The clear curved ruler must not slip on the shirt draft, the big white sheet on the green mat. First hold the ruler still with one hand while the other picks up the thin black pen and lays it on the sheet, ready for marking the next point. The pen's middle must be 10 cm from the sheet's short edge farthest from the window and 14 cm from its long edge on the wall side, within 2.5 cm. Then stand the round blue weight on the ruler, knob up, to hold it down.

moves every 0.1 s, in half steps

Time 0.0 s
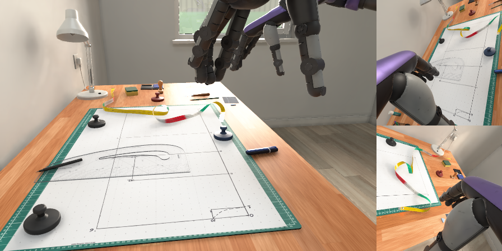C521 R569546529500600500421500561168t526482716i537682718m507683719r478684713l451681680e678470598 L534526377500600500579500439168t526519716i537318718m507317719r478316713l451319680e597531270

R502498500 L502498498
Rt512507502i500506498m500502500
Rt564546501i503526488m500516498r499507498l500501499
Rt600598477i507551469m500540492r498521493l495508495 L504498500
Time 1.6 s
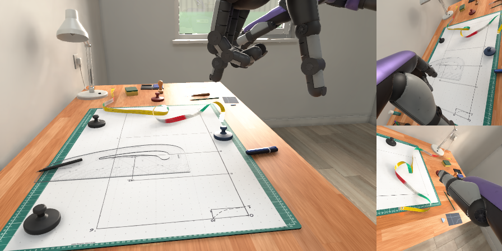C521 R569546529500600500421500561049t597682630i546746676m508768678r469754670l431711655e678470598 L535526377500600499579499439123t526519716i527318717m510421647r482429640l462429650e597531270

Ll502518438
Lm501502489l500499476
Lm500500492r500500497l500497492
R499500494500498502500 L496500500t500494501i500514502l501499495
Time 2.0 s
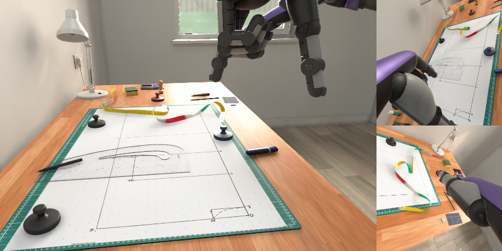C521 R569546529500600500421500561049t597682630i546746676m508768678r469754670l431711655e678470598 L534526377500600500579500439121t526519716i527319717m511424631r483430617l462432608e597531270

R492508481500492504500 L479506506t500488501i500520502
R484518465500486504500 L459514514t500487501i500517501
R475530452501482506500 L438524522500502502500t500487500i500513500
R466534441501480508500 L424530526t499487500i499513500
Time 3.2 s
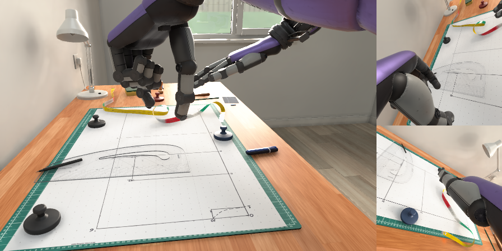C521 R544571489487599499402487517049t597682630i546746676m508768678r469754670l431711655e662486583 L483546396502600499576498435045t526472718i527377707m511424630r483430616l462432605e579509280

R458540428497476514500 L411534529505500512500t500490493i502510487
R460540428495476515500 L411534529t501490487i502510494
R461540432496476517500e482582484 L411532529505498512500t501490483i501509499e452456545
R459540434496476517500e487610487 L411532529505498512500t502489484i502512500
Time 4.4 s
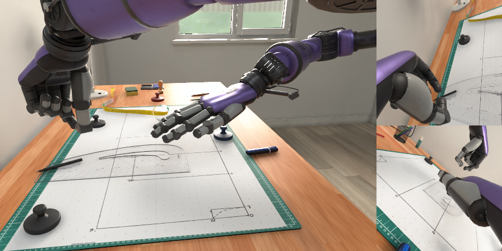C521 R516601444474596488412471463049t597682630i546746676m508768678r469754670l431711654e649526555 L423569418500600501573501431005t529441696i531396699m511424629r483430616l462432605e548481321

R481556468495490513500e509584469 L418550526501498512500t500500499i500502499r500500499l501500499e450502616
R488554479497494510500e508566477 L430560523t500501500i500501499r500499500e455516609
R493548489497498508500e508552483 L449562515501496512500t500501500i500502499e466532584
R497540494 L471560507t500497500i500503499m500500497r500499497l500499497e476540557
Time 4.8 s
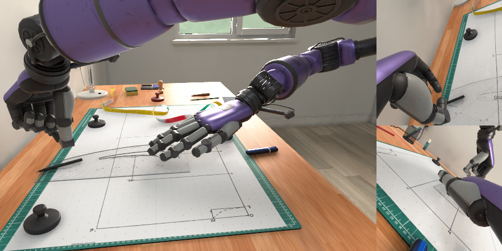C521 R513613440470594486415467459049t597682630i546746676m508768678r469754670l431711654e650537549 L409583422499600502572502431004t530441695i531397698m511424629r483429616l463432604e540484341

R500528500 L488548501t500496499i500504499m500501494r500500495l501499495
R502520500 L500534502t500499500i500499500m499500501r500500501l500500501
L504516500m499499504
R504500500 Lt500501501i500497501m499499504
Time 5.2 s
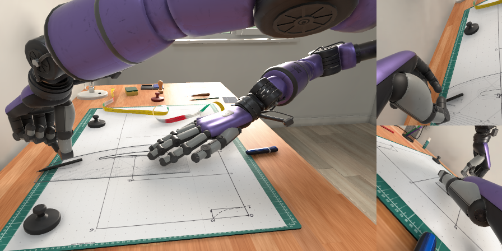C521 R513616440469594485415466460049t597682630i546746676m508768678r469754670l431711654e651542549 L408589422496600502573504432002t529439695i531397698m510424629r483429615l463432604e539487342

Lr500500501
hold
hold
hold
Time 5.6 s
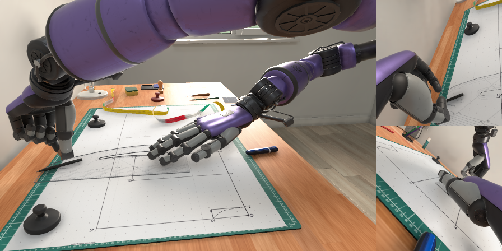C521 R513616440469594485415466460049t597682630i546746676m508768678r469754670l431711654e651542549 L408589423495600502573505432003t529439696i532396698m510424630r483429616l462432604e539487341

R506498497 L506494497
Li501500500
R506498499 Lm499500501
R504500500 L506496497
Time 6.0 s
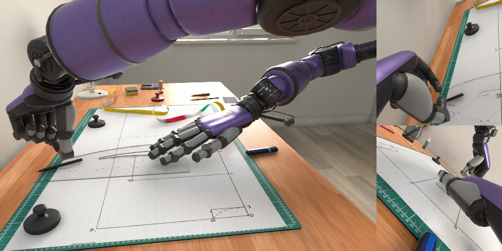C521 R513616440469594485415466460049t597682630i546746676m508768678r469754670l431711654e651542549 L408589422495600502573505432003t529439696i533396698m509424630r483429616l462432604e540487340

hold
L504496498
R504502498 L502502498
R504508500 L504514498
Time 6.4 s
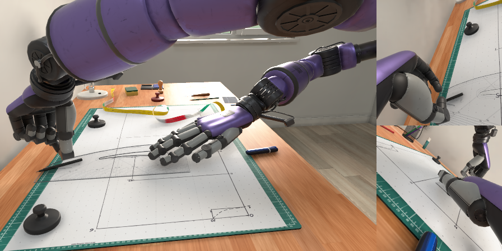C521 R513617440469594485415466460049t597682630i546746676m508768678r469754670l431711654e651542549 L408590422495600502573505432003t529439696i533396698m509424630r483429616l462432604e540487340

R504512500 L504522498
R504512498 L504524496e486524542
R504510498 L504520498e486518544
R504508500 L502514498e484518544
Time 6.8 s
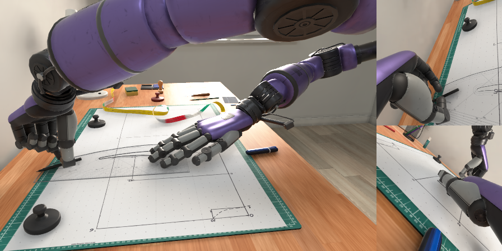C521 R513619440469594485415465460050t597682630i546747675m508768678r469754670l431711654e651543548 L408595422496600502573505432003t530439696i533396698m509424630r483429616l462432604e539488342

R504508500i500503496 L504514498e484518542
R504510500i501505494 L504514498t500498500i500502500e486518540
R502504500502500498500i501500500 L504496500500500502500t499496500i499500500e487520531
Ri500503496
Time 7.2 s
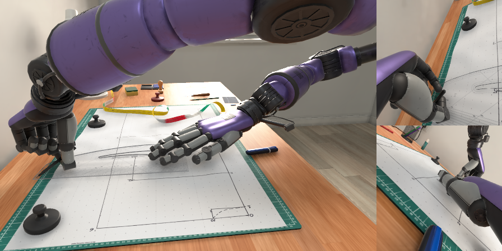C521 R512619440466593484416463461050t597682630i546748674m508768678r469754670l431711654e653546549 L408597422496600503573505432000t530436695i532397698m509424630r483429616l462432604e538489343

Ri500504495 Lt499497500i499499500m501500500
Ri501507492 Lt500497500
Ri501506492 Li499500500
Ri501504494 Lt500497500
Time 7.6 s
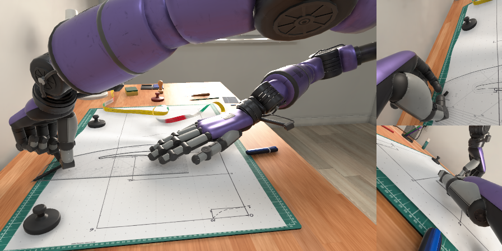C521 R512618440467593485416464460053t597682630i547753668m508768678r469754670l431711654e652545548 L408597422495600503573505432000t529433695i532396698m510424630r483429616l462432604e539488342

Ri500499500 L504496498500500500500t500497500
R502498500502498496500i500498502e497496486 Lt500497500
R502500498e496496484 Lt500497500
Lt500497500
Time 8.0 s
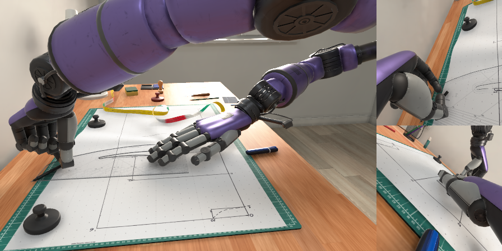C521 R512618439470594485415466459052t597682630i547751669m508768678r469754670l431711654e651544547 L408597422496600503573505432000t529429696i531396698m510424630r483429616l462432604e539488342

Lt500501499i500502499m499500499r500500499l501500499
Lt500499498i501505498m499500496r500500496l501499497
Lt500499500i501505500m499500500r499500500l501500500
Lr500500501l500500501
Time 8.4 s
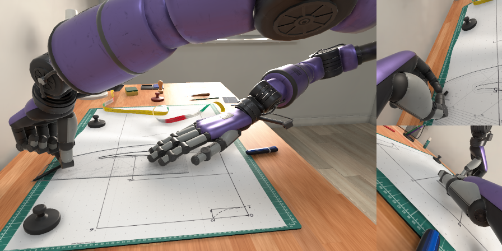C521 R512618440469594485415466459052t597682630i547751669m508768678r469754670l431711654e652544547 L408597422496600503573505432000t530428695i532400698m509425628r482430614l463431603e539488343

R504502500 Li501503501
Li501505500
Li501505500
Li501505500
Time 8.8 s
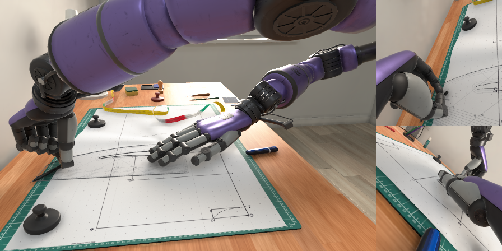C521 R512619440469594485415466459052t597682630i547751669m508768678r469754670l431711654e652544547 L408597422496600503573505432000t529428696i534404699m509424630r483429615l462432604e539488343

Li500501499
Lt500497499i500503498m500499498r500500498l501500499
Lm500500495r500500495l501499496
L502506500m501501494r500500495e483518546
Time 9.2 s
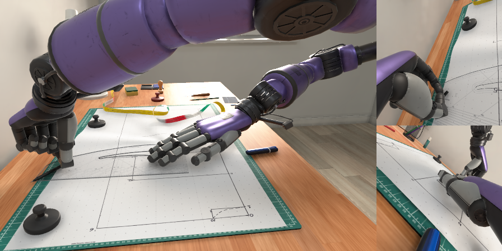C521 R512619440469594485415466459052t597682630i547751669m508768678r469754670l431711654e652544547 L408597422496600503573505432000t529427695i534405698m509424626r483429612l463431601e539488343

L500516500498500500500i500502499m501500494r500500495l501499496e484514556
L500512498m501500495r500499496l500499496e485518550
Li500503499m500499497e486522540
R502502498 Lt500497500i500504498m500499497r499499496l500499497
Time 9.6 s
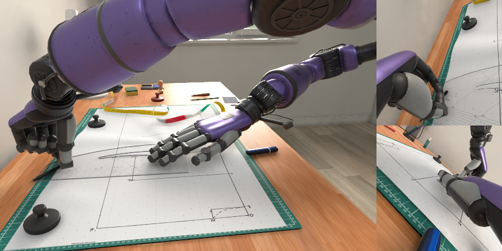C521 R512619440469594485415465459052t597682630i547751669m508768678r469754670l431711654e652544547 L407598422496600503573505432000t530426694i533405698m510424621r483429608l462430597e538487345

Lt500498500m500499496r499499496l500499497
Lt500497500m501499495r499499496l501499497
R502496498 L504500496r500498497l501499497
R500492498502500500500 L504490496498498502500t500498500i500503499l501500499
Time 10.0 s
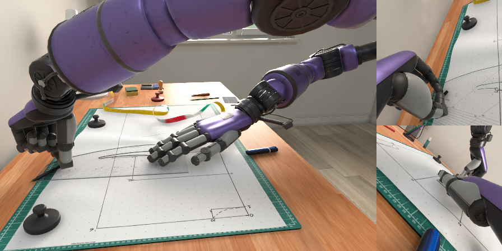C521 R512618440469594485415466459052t597682630i547751669m508768678r469754670l431711654e652544547 L407597422496600502573505432000t530426694i533405697m511422615r483428603l462428593e538486345

R496488498 L504476496498494502500t500502501i499500500m500501503r500500502l501501502
R492486497502500500500 L504464496500490500500t500508501i499495500m500501509r499499506l501503505
R488488497502502500500 L497460488500482500500t500512502i498492501m500499508r500501506l500501504
R486494497502502502500 L492470477500472498500t500510501m500499507l501503506
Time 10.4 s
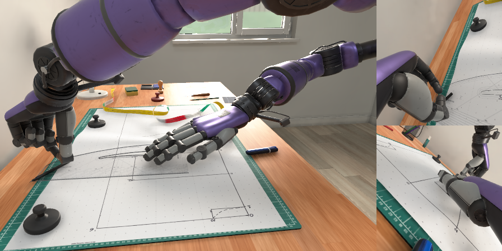C521 R509616439470595487415467459052t597682630i547751669m508768678r469754670l431711654e650541545 L407592420495600503581506441000t529436696i531399698m511423623r483428609l462430598e540480344

R488498497502502502500 L489482471500468498500i499496500m500500504r500500504l501502505
R488496499502502502500 L489490473498468498500m500500504r500500504l501502505
R492494499 L492492479496470500500m500500503r500500504l501500503e490472579
R494496501502500504500 L494492483496474500500m500500503r500501503e490478581
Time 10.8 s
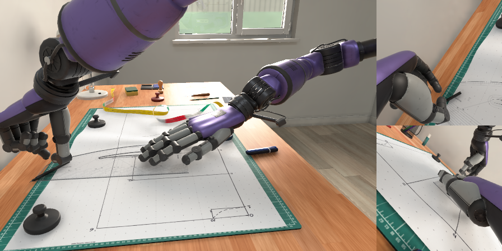C521 R506616439470595489415468459052t597682630i547751669m508768678r469754670l431711654e648539541 L404590415495600504592506462003t529439696i531396698m511423628r483428613l463432604e541469350

L499490490496484500500l500499501
L502494496r500501502
hold
Lm499500501
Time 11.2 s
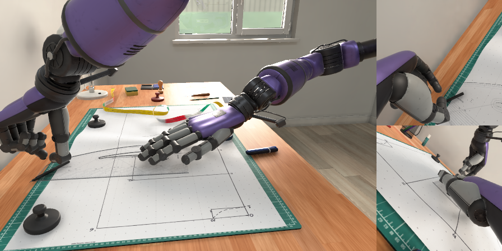C521 R506616439469594489415467459052t597682630i547751669m508768678r469754670l431711654e648539541 L403590414495600503594505467003t529439696i531396698m511423629r483429616l462432604e541465355

R504500500 L504498500
R504504498 L506510497
R504510498 L506522497
R504512500 L504528498
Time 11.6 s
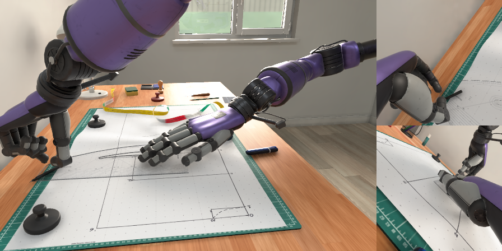C521 R506618439469594489415467459052t597682630i547751669m508768678r469754670l431711654e649540540 L404594414496600501594504466003t529439696i531396698m511424630r483429616l462432604e541467356

R504510500 L504524500
R506506499 L504516500
R506506497 L504514498t500496500i500504500
R504506500 L504510498t500495500i501505500
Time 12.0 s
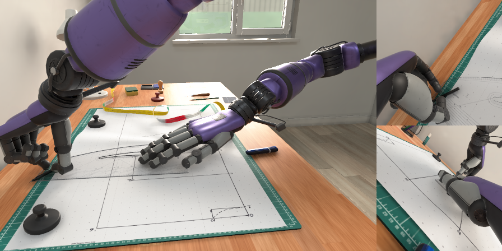C521 R506619439469594489415467459052t597682630i547751669m508768678r469754670l431711654e649541540 L404598414496600502594505466000t529437696i531397698m511424630r483429616l462432604e540470356

R504506500 L504506500i501505500m499500500
L504500500t500497500i501505500
Lt500497500i501505500
Li500505500
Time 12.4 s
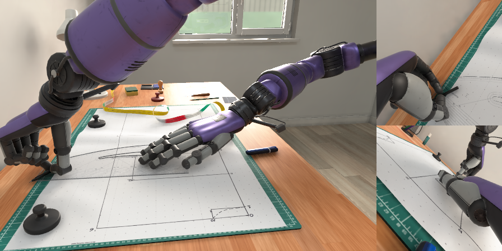C521 R506620439468594489415467459052t597682630i547751669m508769677r469754670l431711654e649542540 L404599414495600502594505466000t529433696i533404698m510424630r483429616l462432604e539470356

Lt500496499i500504500
Lt500496500i500504501
Lt500501500i499500500m501500500
Lt500499499i499501499m501500499r500500498l501500499
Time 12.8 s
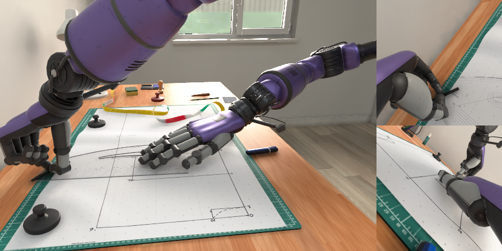C521 R506620439468594489415467459052t597682630i547751669m508769677r469754670l431711654e649542540 L404599414495600502594505466000t529431696i533406698m510424630r483429616l462432604e540470356

Lt501497498i500502498m501500495r500500495l501499496
Lm500501494r500500495l501499495
R504502500m500499502 Li500503499m500500494r500500495l501499496
Rm500499502 Lt500495498i500504499m500500494r500500495l501499496
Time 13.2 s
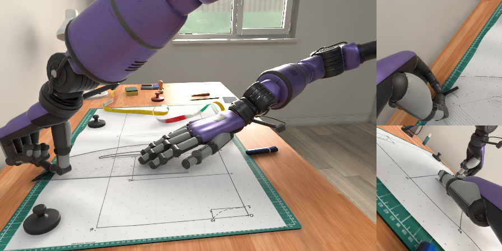C521 R506620439468594489415466459053t597682630i547751669m508770677r469754670l431711654e649542540 L404599414495600502594505466000t530431695i532406697m511424623r483429610l463431599e540470356

R504504498 Lm500500494r500499495l501499496
Lm500500495r500499495l501499496
Lt501495498m500500495r499499495l500499496
Rm500498502 Lt501494498i500504499m500500495r499499495l500499496
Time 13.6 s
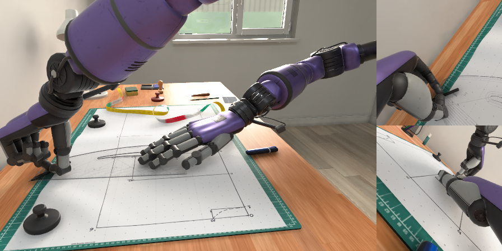C521 R506620439467594488416466459053t597682630i547752668m508770677r469754670l431711654e649542540 L404599414495600502594505466000t529431696i532408697m511424616r483429604l463429594e539470356

Lm500500495r499499495l500499496
L504492500m500499496r500498496l500499496
L502478500
L509462493i501504498m500498498r499498498l500499498
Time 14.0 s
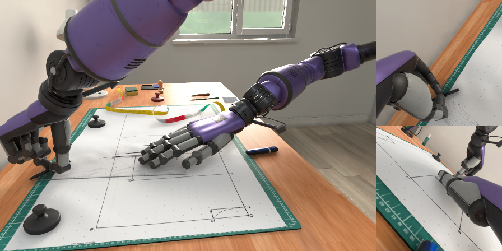C521 R506620439468594488416466459053t597682630i547752668m508770677r469754670l431711654e649542540 L404597414495600502594505466000t529431696i532407698m511423611r483427599l462428589e540469356

L524444481r499497498
L542448463e515466486
L561468446e520462476
Rm500498502 L574492436
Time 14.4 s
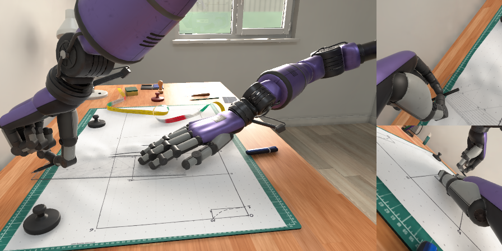C521 R506620439468594489415466459053t597682630i547752668m508770676r469754670l431711654e649542540 L414588404493600503594508467000t529431696i532407698m511422610r482425598l461427589e546455349

Rm500498503 L579500430
L579500432
L578498434
Rm500498502 L578502436
